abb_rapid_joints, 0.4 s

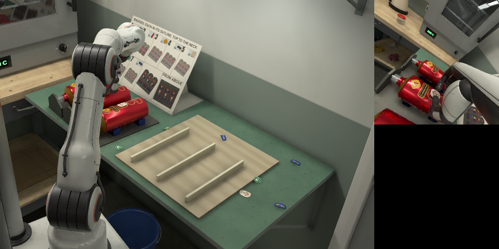R joints -47 30 78 18 61 -81, 449 574 104, 0 -2 -100, -8 100 -2, 7, tips 24 45 155, 25 85 157, 9 62 96, -14 59 85, -31 57 77. Torso joints 467. Base. Camera -243 -779 949, 53 65 -55, 80 -60 7
MoveAbsJ [-46.6,29.7,77.8,17.7,60.8,-80.9], vmax, fine, tool0;
g_MoveTo 6.9;
Set_thumb [24.3,45.4,154.8];
Set_index [25.2,85.3,156.6];
Set_middle [9.2,61.8,96.2];
Set_ring [-14.3,59.2,84.8];
Set_little [-30.6,57.3,77.0];
Set_torso [466.6];
Set_base [0.0,0.0,0.0];

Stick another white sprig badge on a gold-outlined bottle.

MoveAbsJ [-46.5,29.7,78.9,18.5,60.2,-82.0], vmax, fine, tool0;
g_MoveTo 9.3;
Set_thumb [24.3,43.3,154.8];
Set_index [25.1,87.4,156.6];
Set_middle [9.2,61.9,96.4];
Set_ring [-14.3,59.2,84.0];
Set_little [-30.0,57.4,76.7];
Set_base [-0.1,0.1,0.0];
